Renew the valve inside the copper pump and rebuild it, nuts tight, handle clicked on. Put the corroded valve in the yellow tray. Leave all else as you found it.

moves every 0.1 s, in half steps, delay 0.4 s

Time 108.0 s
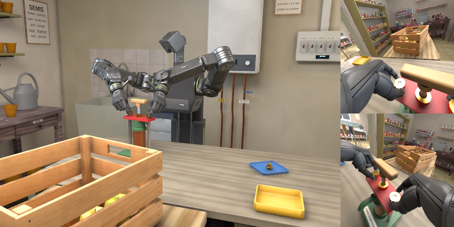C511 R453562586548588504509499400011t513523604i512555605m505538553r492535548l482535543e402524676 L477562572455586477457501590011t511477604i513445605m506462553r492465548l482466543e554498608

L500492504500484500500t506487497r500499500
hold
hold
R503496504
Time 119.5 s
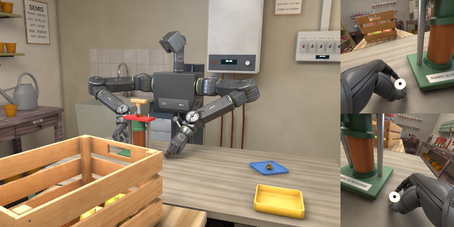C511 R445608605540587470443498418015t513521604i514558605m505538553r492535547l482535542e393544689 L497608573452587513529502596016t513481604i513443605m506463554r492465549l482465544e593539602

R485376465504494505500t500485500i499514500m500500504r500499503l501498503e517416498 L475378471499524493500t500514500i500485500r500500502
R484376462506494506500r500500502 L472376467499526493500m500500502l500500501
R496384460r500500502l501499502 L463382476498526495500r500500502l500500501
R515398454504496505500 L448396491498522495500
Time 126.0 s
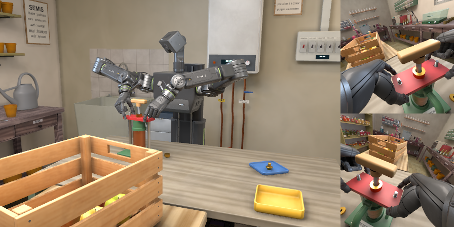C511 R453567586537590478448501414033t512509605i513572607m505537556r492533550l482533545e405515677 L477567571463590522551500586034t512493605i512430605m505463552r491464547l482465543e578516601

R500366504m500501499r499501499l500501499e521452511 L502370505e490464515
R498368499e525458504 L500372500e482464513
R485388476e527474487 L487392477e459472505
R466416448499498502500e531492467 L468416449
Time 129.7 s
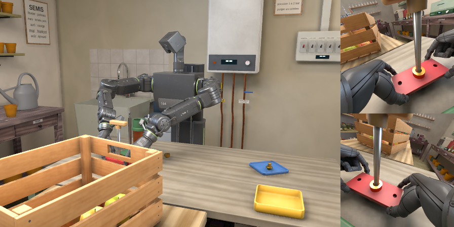C511 R434605556538590479452500413033t513510605i513573607m505538553r491536547l482535542e416544657 L459605542462590521548500588034t512493605i512430605m505463552r491464547l482465543e546544595

Rt500499500i500501500 L502502505t500501500i500499500
Rt500499500i500501500 Lt500501500i500499500
Rt500498500i500502501 Lt500502500i500499500
R500498504t500498500i500502501 L504496502t500502500i500498500
R487488511t500491500i500508499m500499503r500499502l500499502 L515486497t500507499i500493500m500501503r500501502l500500501
R473476522t500483499i500509498m500499506r500498503 L531474489t500510500i501488500m500500505r500501503l500501503
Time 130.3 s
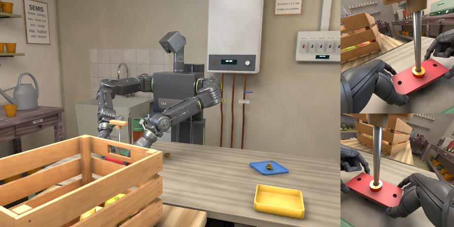C511 R434605556538590479452500412036t513508605i513575607m505538553r491536547l482535542e416545657 L459606542462590521548500588037t513495605i512428605m505463552r491464547l482465543e546544595

R458456541497502496500t501483498i500509497m500499506r500498505l501498505 L554456483498500499500t500510500m500500505r501503504l501502504
R451444562493506492500t501490498i500507498m500500505r500500504l500499503 L574444485497500496500t500505500i501495500m500500505r500501505l500501504
R469444588488512485500t500497499m500500504r500500503 L590440505497502494500m500500505
R495450608483516477500l500500501 L598442529494502490500r500500502l500500503e595438505
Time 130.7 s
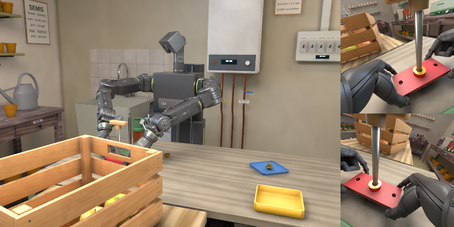C511 R433604556538590479451500413043t512503605i513580607m505537554r492535548l482535543e415544658 L460605541462590521548500587043t513499604i512423605m505463554r491465548l482465543e547544595

R518456620479520471500m500500502r500500502l500500501 L603446550493502487500m500500503r500500502l500500501e601428515
R529460624477520467500 L602450560492502485500l500500501
R530460622477520467500r500500502l500500501 L594454575493502483500r500500502l500500501
R530462615477520467500l500500501e456540617 L582456584491502482500e594464532
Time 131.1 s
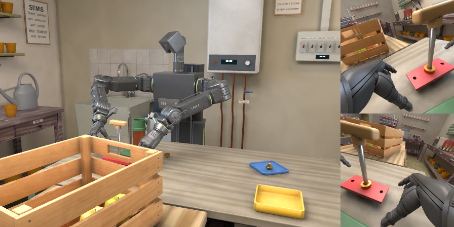C511 R426596567542587473447499415060t513490603i513588604m505536561r492534553l482533547e405539668 L473596539464591520549501587055t513506604i513415605m505463560r491466553l482467548e558539594

R528468596476514465500l500500501e472540600 L565458600491502482500l501500501e581474531
R530476572474506464500l501500501e483538579 L546460610491502482500
R528486542474498464500e493542553 L525468620491502482500
R526492518474492464500l501500501e498544533 L508474622493504483500
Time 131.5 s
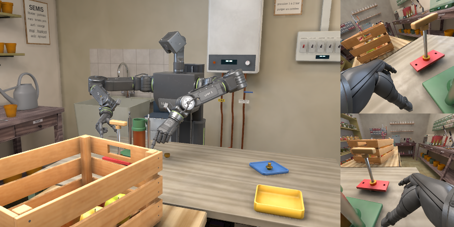C511 R431588587551574456437498423060t513490603i513588604m505536562r492534555l482533548e392542689 L490588550472595515549501587054t513506604i513415605m505463562r492466555l482467549e576527598

R523498499476486465500e504550514 L497478621492504485500
R522500489476484465500 L492480613494502486500
R522502480478482466500 L493484596495502488500
R522504475477480467500 L494488571498502490500
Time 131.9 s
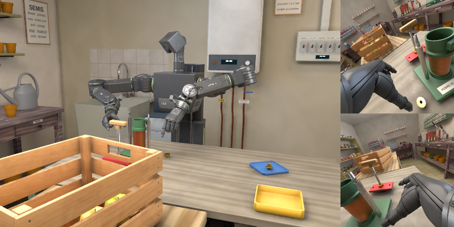C511 R436584598563554444434500425060t513490603i513588604m505536562r492534555l482533549e388549704 L498581568482598509550501586054t513506604i513415605m505463562r492466555l482467550e589522603

R520506470476480469500 L498494542498502495500
R519508472477482470500 L499496520
R515506476481486476500
R511504483487490482500
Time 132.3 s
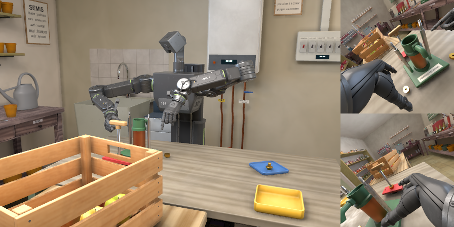C511 R441583595579528446443502418060t513490603i513588604m505536562r492534555l482533550e390561706 L497578588490599505551501586054t513506604i513415605m505463562r492466555l482467550e588516605

R507500490492494489500
hold
hold
hold
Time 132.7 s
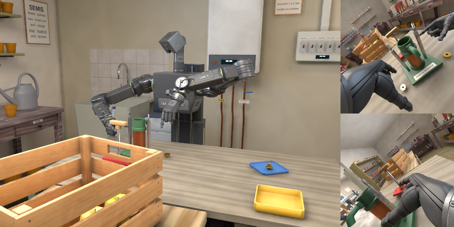C511 R444584590587510452451500413060t513490603i513588604m505536562r492534555l482533550e395573703 L496578590491599505552501585054t513506604i513415605m505463562r492466555l482467550e587516605

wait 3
R502498501
hold
hold
Rm500500501
Ri501501500m499501510r500499504l500499501
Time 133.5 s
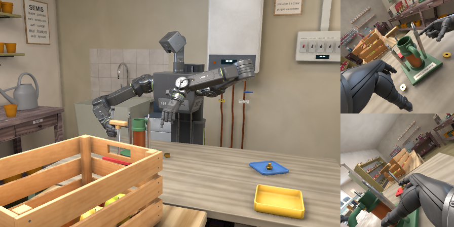C511 R444584590588507453452500412060t513490603i513588604m505536562r492534555l482533550e396575702 L496578590491599505552501585054t513506604i513415605m505463562r492466555l482467550e587516605

Ri503501500m498508527r500499520l501497511
Ri504501500m498532540r498518542l499507532
Rm499550532r497546543l496535540
Ri502500500m500539517r497556526l493556525
Rm501524502r500541507l493547506
Rm500511499r501519498l498524495
Rr501506499l500508496
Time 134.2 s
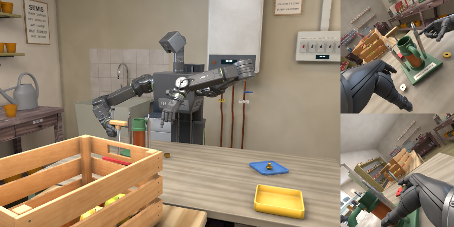C511 R444584590588507453452500412064t513490603i516589604m504544589r492533576l483530562e396575702 L496578590491599505552501585054t513506604i513415605m505463562r492466555l482467550e587516605

Rl501504498
hold
Li501499500m500500506
Lt500502499i504498499m499493523
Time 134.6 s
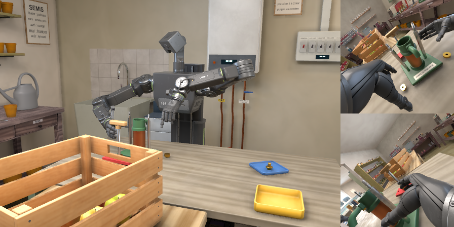C511 R444584590588507453452500412081t513489603i518589604m504585605r489588603l476584588e396575702 L496578590491599505552501585054t513506604i513415605m505463562r492466555l482467550e587516605

Lt500503499i506496499m499471539
Lt500504499i506496499m500458536
Lm501458520
Lm501470505
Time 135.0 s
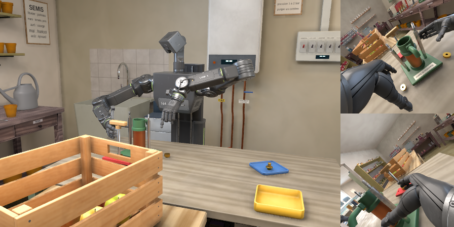C511 R444584590588507453452500412081t512489603i518589604m503589605r490590602l476588586e396575702 L496578590491599505552501585054t513506604i513415605m505464566r492466555l482467550e587516605

Lm501484500
hold
hold
hold
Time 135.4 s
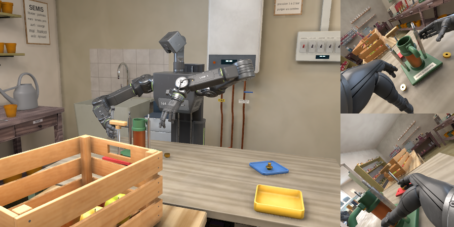C511 R444584590588507453452500412081t512489603i518589604m503589605r490590602l476588586e396575702 L496578590491599505552501585081t512510603i520412605m505421606r492466555l482467550e587516605

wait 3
R514500496t500507501i500494501m500497500r500498500l500499501
R529500488i500493501m500494500r500495500l500497502
R552502475
R567504467t500509502i500495501m500497501r500496500l500497502
R574506462t500500501i500500501m500498500
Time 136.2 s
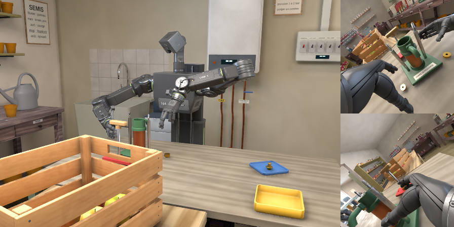C511 R444584590588507453452500412081t512489603i518589604m503589605r490590602l476588586e396575702 L496578590491599505552501585081t512510603i520412605m506410605r492466555l482467550e587516605

R573506464t500499500i500501500m500499500
R559504470m500499500
R544502480
R525500491
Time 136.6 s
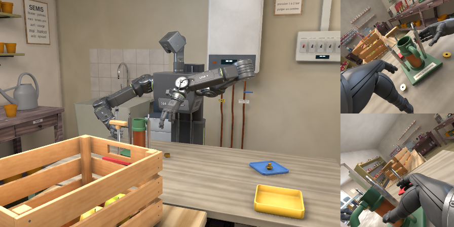C511 R451584586588507453453500412073t513497604i517582605m503584605r490585602l476585588e398578697 L496578590491599505552501585081t513510603i520412605m506410605r492466555l482467550e587516605

hold
hold
hold
hold
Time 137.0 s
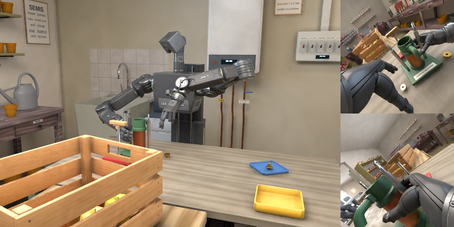C511 R462585580588507453453500412074t513497605i518583605m503583605r490584602l476584588e404582689 L497578590491599505552501585081t512510603i520412605m506410605r492466555l482467550e587516605

hold
R499498502
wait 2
Rt500505500i500495500m500495500r500496500l500497502
hold
Rt500505500i500495500m500495500r500496500l500496502
Rt500505500i500495500m500495500r500496500l500495502
Rt500505500i500495500m500495500r500496500l500495502
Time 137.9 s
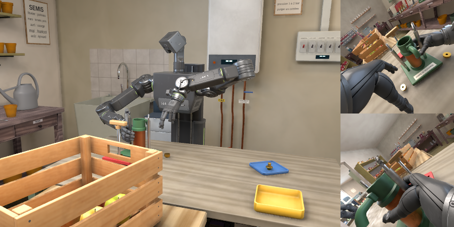C511 R463585580588507453452500412074t513496604i518583605m503583605r490584602l476583588e405582688 L497578590491599505552501585081t512510603i520412605m506410605r492466555l482467550e587516605

Rt500505500i500495500m500495500r500496500
Rt500505500i500495500m500495500r500496500l500495500
Rt500504500i500499500m500495500r500496500l500496500
Rt500501500i500499500m500499500r500494500l500496500
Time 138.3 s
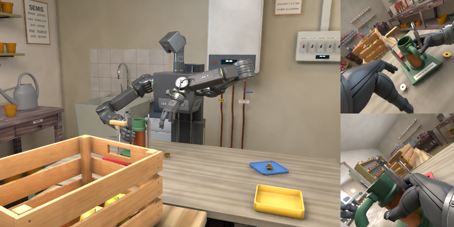C511 R463585580588507453452500412060t513503605i517576605m504576605r490578602l476577591e405582688 L497578590491599505552501585081t512510603i520412605m506410605r492466555l482467550e587516605

Rt501517499i500491500m500496500r500494500
Rt502534493i500481498m500491498
Rt504544486i500475496m500487497r500494499
hold
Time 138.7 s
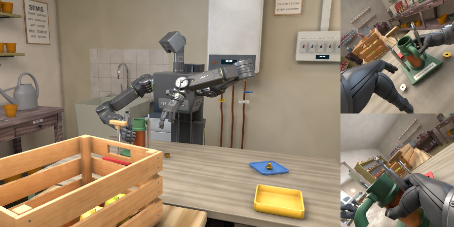C511 R463585580588507453452500412054t513506605i517573605m504573605r490574602l477571592e405582688 L497578590491599505552501585081t512510603i520412605m506410605r492466555l482467550e587516605

Rt504544484i499473495m500485497l500497500
R500498500r500493499
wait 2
R502480501 Lt500498501i500503501m500503500
R502458501 Lt500492501i500508501m500508500
R502422501 Lt500489501i500512501m500512500
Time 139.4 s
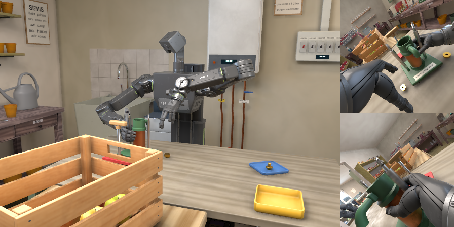C511 R463585580588507453453500412050t513509605i517572605m503572605r490571602l476567592e405582688 L497577590491599505552501585081t512510603i520412605m506410605r492466555l482467550e587516605

R501394503e467420480 Lt500488501m500512500
R502370505e465400477 Lm500505500
R500360504 L499500506i500498499m500504500
R501356503t509544484i501475495r501493500 L482506509497500496500t500502499m500501500
